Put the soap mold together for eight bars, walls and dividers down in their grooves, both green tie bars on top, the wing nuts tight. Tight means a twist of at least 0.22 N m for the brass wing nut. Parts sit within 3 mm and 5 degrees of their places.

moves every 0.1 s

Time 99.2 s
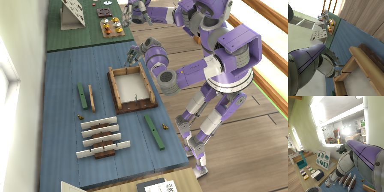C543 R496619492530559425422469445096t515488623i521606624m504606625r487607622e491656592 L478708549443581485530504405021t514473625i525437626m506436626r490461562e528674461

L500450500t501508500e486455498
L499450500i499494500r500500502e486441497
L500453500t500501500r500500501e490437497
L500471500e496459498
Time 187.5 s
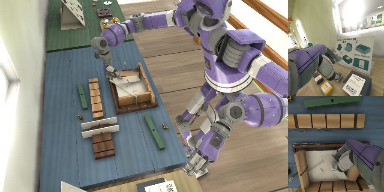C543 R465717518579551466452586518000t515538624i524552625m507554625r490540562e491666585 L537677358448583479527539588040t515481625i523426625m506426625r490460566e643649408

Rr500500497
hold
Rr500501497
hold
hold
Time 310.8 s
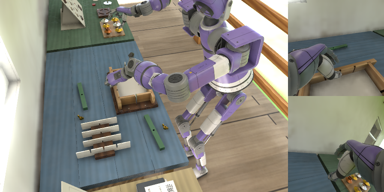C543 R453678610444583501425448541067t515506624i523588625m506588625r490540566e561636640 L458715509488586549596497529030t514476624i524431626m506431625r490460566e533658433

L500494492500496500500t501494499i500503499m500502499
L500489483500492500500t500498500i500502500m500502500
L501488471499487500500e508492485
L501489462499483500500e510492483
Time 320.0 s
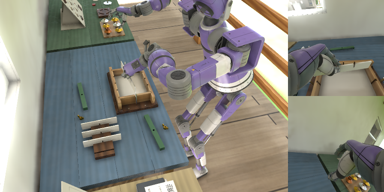C543 R453678610444583501425448541067t515506624i523588625m506588625r490540566e561636640 L478702511476588541587501549000t515462624i524449626m506446625r490460560e534652430

L507521529501511500500e493513514
L503522515501506500500
L501516505
hold
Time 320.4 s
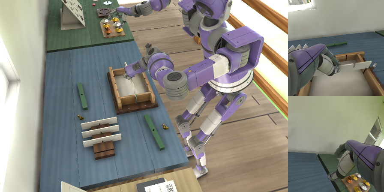C543 R453678610444583501425448541067t515506624i523588625m506588625r490540566e561636640 L479709517480588543591501541000t515462624i524449626m506446625r490460560e532657434

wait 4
L500500499
hold
hold
hold
L501503499
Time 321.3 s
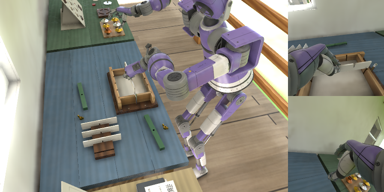C543 R453678610444583501425448541067t515506624i523588625m506588625r490540566e561636640 L479709517480588544591501541000t515462624i524449626m506446625r490460560e532657434

L501506499499500500500
L501509499
L501511500
L500514500
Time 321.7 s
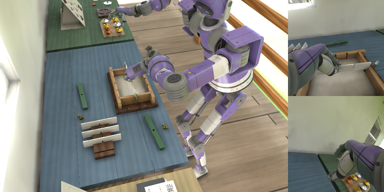C543 R453678610444583501425448541067t515506624i523588625m506588625r490540566e561636640 L480714517480588543591501541000t515462624i524449626m506446625r490460560e532659434

L500516500
L500518499
L501517499r500501501e502508501
L500513499e501505501
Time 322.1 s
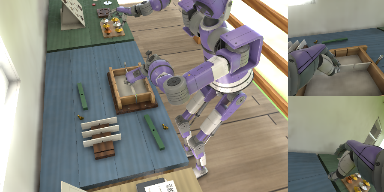C543 R453677609444583501425448541067t515506624i523588625m506588625r490540566e561636640 L480720516480588543591501541000t515462624i524449626m506446625r490461561e533664435

L500510500r500501501e501504501
Lr500501501
hold
Li498506498r500501501
hold
Lt501491497i498505498m500504498
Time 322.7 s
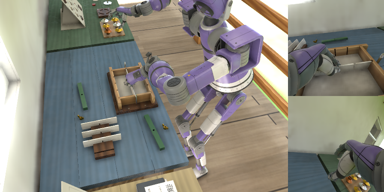C543 R453678609444583501425448541067t515506624i523588625m506588625r490540566e561636640 L480722516479588543591501541000t515462624i523449626m506446625r490463562e533665435

Lt500497499i500502499m500502499
Lt500501500i501499500m500499500
L500501500t500501500i501497501m500498500
Lt500501500i501493502m500497500
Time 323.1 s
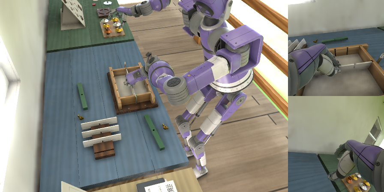C543 R453678609444583501425448541067t515506624i523588625m506588625r490540566e561636640 L480722516479588543591501541002t515464624i524450626m507446625r490463562e533665435

L500500500t500501500i501493501m500497500
L500498500t500505500i500492499m500494500r500499500
L500492500t500509500i499492498m500491500r500498502
L500487500t501506500i499490498r500498503
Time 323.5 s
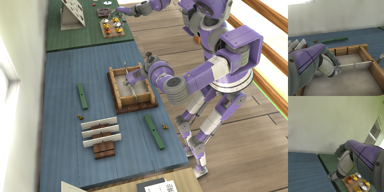C543 R453678610444583501425448541067t515506624i523588625m506588625r490540566e561636640 L480721516480588543591501541013t514469624i524442626m507439625r490462563e533664435

L500485500i500492500r500498503
L500485500
L500490500
hold
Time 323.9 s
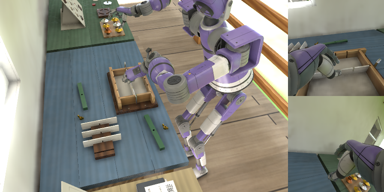C543 R453677610444583501425448541067t515506624i523588625m506588625r490540566e561636640 L480715516480588543591501541022t515472624i523435626m507435625r490460566e533661434

hold
hold
L498496495498504499500t500502500i500498500m500498500e500489495
L496491488496507498500e502482489
L494489479494511498500e506477483
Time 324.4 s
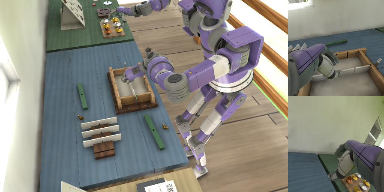C543 R453678610444583501425448541067t515506624i523588625m506588625r490540566e561636640 L479714515482589542592501538024t515473624i523434626m507434625r490460566e533658432

L494491475492514498500e509475481
L492491472491516498500
L492491472490516497500
L492493471490516498500
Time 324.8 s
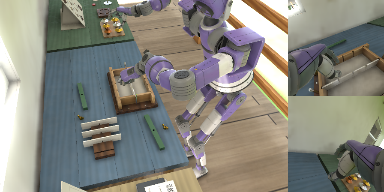C543 R453677609444583501425448541067t515506624i523588625m506588625r490540566e561636640 L477710503494595532599501516026t515474624i523433626m507433625r490460566e537647425

R500500500 L493493472490516499500
L493494471490516500500
L493495472490516500500e509479491
L493496472490515501500e508480493
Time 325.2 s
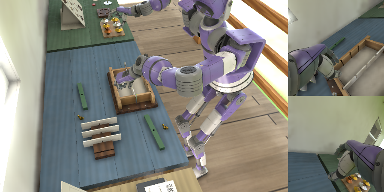C543 R453678609444583501425448541067t515506624i523588625m506588625r490540566e561636640 L474708490501598519600501493026t515474624i523433626m507433625r490460566e541639421

L493496472490516501500
L494497472490516502500
L494497472490516503500
L494499472490516503500
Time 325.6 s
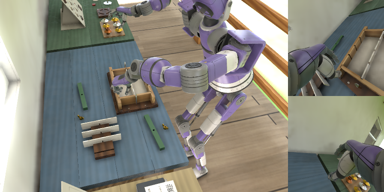C543 R453677609444583501425448541067t515506624i523588625m506588625r490540566e561636640 L472707478501600505595501470026t515474624i523433626m507433625r490460566e545633418

L494499471491516503500
L494500472491516504500
L495501472491516505500
L495501472491516505500e508500493
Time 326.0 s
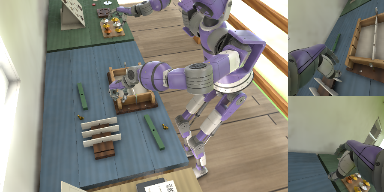C543 R453677609444583501425448541067t515506624i523588625m506588625r490540566e561636640 L469706466494600492586501449026t515474624i523433626m507433625r490460566e548632415

L495502471492516505500e509502492
L494502471492516506500
L495505471492516507500
L495504471493516508500
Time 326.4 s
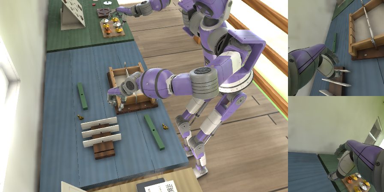C543 R453678609444583501425448541067t515506624i523588625m506588625r490540566e561636640 L467707453483597483572500430026t515474624i523433626m507433625r490460566e553635411

L496505471493516507500
L496506471493516507500
L495506471494516508500
L495507470495516509500
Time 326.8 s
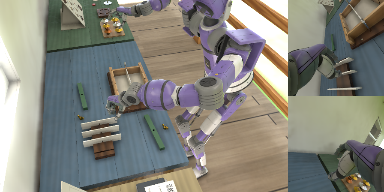C543 R453677609444583501425448541067t515506624i523588625m506588625r490540566e561636640 L465709442471593480556500417026t515474624i523433626m507433625r490460566e558643407

L495508469495516509500
L495509470495516509500
L495510472496515509500
L497513477497512508500
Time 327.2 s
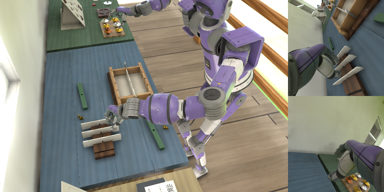C543 R453677609444583501425448541067t515506624i523588625m506588625r490540566e561636640 L462713429453587483534500406026t515474624i523433626m507433625r490460566e561653405

L498515484498508505500
L499511492499504503500
L499505498499502501500
hold
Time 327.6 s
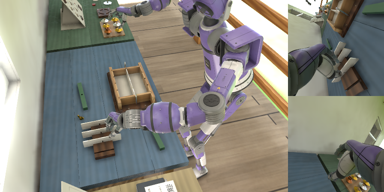C543 R453677609444583501425448541067t515506624i523588625m506588625r490540566e561636640 L462717424448584485526500404026t515474624i523433626m507433625r490460566e562659406

hold
L498507500t500497500i500504500m500502500e496500502
L495514499t500495500i500506500m500505500
L494517499t500495500i500506500
